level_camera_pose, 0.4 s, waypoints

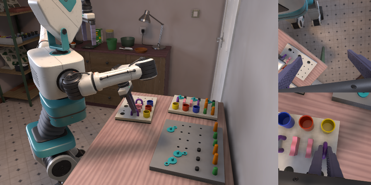R -28 694 1148, 34 94 -6, -20 1 -98, 11. L -306 341 1386, 0 100 0, -56 0 83, 128. Camera 1555, 0 45 89, 100 0 0
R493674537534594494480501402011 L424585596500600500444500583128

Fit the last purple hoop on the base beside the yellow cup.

R493674537533594493480500402024 L424585597500600500444500583128
